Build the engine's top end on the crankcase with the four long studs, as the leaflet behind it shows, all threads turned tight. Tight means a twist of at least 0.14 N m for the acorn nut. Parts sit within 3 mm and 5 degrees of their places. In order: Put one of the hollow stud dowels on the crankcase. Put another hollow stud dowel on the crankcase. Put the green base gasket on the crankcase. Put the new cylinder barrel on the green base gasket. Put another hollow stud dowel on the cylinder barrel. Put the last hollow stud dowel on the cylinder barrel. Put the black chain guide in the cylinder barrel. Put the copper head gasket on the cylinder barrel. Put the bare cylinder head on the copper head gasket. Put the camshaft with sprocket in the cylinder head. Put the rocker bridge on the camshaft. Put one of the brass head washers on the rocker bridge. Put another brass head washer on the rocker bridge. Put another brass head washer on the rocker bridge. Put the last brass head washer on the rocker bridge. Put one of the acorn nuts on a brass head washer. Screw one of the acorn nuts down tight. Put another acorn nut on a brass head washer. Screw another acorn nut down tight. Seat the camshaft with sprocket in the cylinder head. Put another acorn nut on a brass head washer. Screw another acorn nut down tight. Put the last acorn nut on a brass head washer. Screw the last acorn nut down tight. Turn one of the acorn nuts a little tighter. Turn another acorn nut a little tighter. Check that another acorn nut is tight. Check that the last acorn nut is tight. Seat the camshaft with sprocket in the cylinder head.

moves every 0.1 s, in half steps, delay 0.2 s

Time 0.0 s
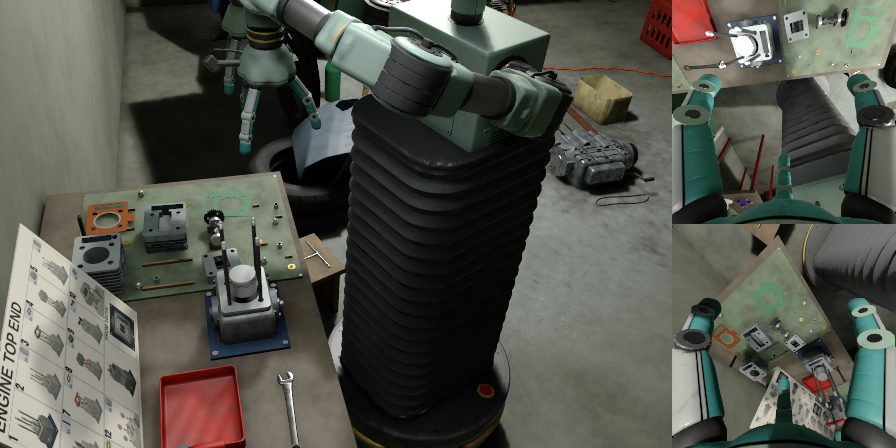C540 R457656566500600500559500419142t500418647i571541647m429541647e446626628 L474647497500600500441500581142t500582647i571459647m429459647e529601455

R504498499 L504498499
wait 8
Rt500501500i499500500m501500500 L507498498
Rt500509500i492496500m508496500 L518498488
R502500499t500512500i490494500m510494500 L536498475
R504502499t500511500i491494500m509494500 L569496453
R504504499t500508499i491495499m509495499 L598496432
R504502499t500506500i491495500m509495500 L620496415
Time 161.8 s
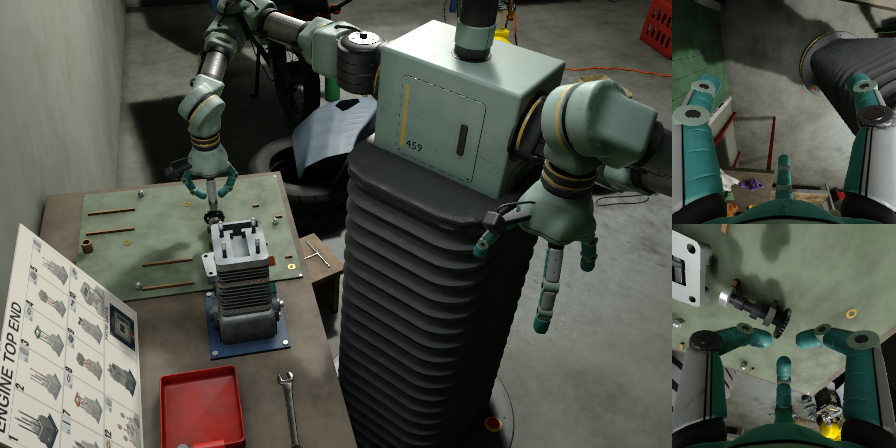C540 R436725542500600500478500597030t500477633i519512632m480511633e450641607 L570646404500600500422500563142t500582647i571459647m429459647e636610395

R504508500498500508500
R505518499498500515500
R507528500498498515500
R504532500498498511500
R502530501
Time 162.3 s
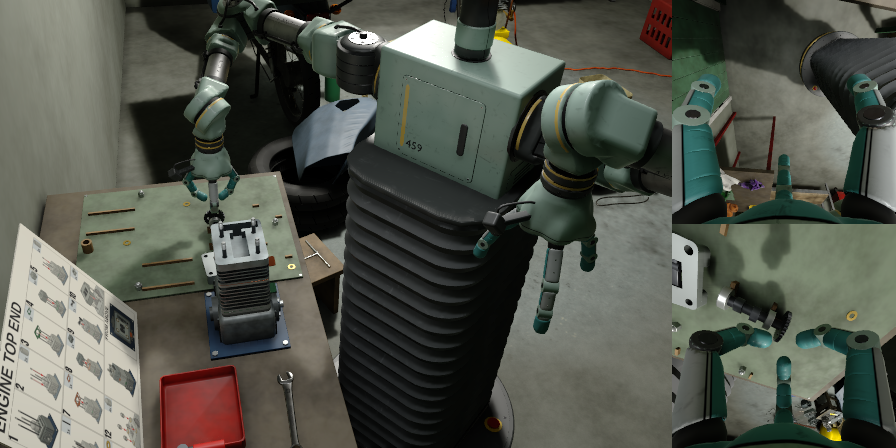C540 R436727542495600499478500597030t500477633i519512632m480511633e451641607 L570646404500600500422500563142t500582647i571459647m429459647e636610395

R500522500498500503500
R500512500
hold
R502498501
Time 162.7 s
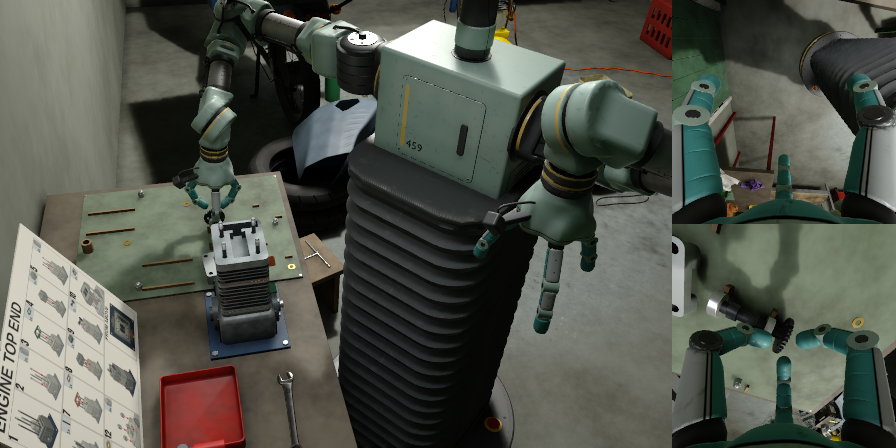C540 R436732542491600498477500597030t500477633i519512632m480511633e449642605 L570646404500600500422500563142t500582647i571459647m429459647e636610395

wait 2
Rt500505500i496497501m505497500
hold
Rt500505500i496497500
Rt500504500i495497500m505497500
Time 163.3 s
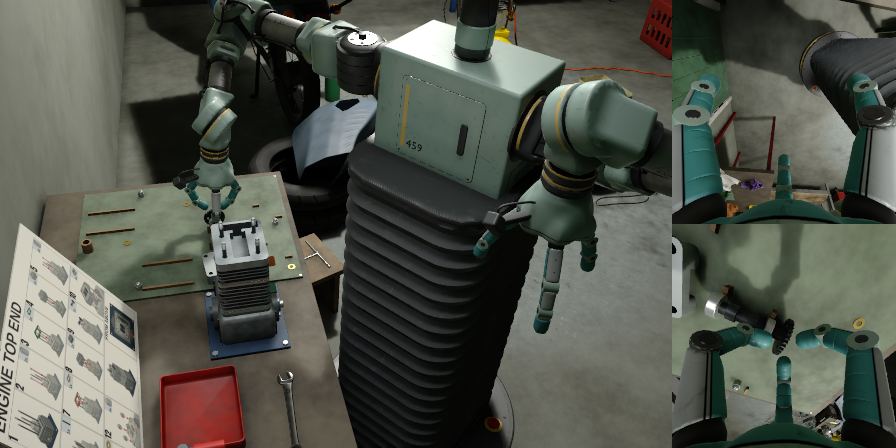C540 R436733542491600498477500597029t500478633i519511632m480511633e449642605 L570646404500600500422500563142t500582647i571459647m429459647e636610395

Rt500504500i495497500m505497500
Rt500504500i495497500m505497500
Rt500504500i495497500m505497500
Rt500505499i499500499m500500499
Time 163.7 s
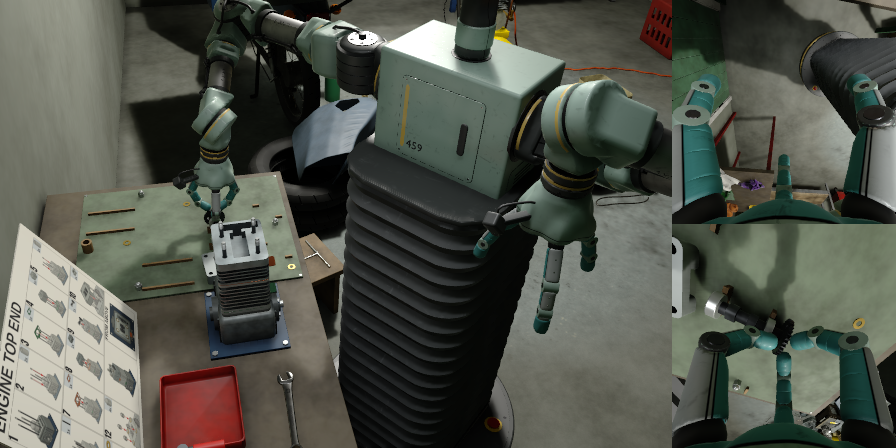C540 R436733542491600498477500597016t500484633i514508633m487508633e449642605 L570646404500600500422500563142t500582647i571459647m429459647e636610395

Rt500505499
Rt500504497i494496495m506496495
Rt500511491i483489486m518489486
Rt500517485i475485475m526485475
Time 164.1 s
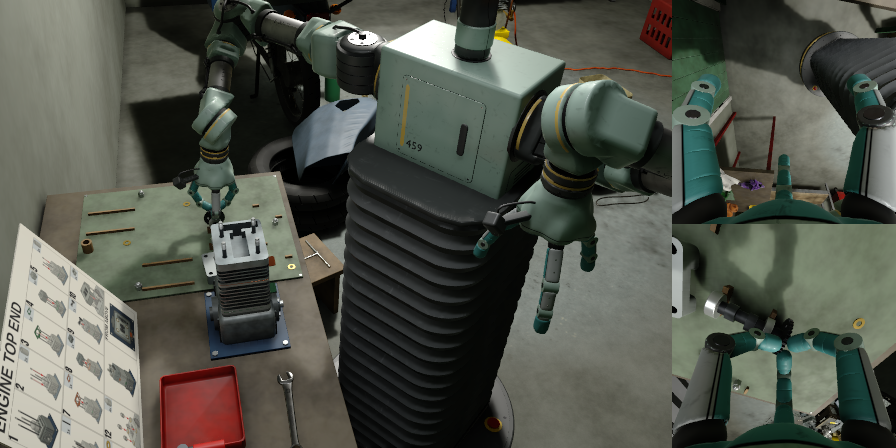C540 R436733542491600498477500597009t500489633i511507632m489507632e449642605 L570646404500600500422500563142t500582647i571459647m429459647e636610395

Rt500520482i477485475m524485474
Rt500521482i477485475m523485474
hold
hold
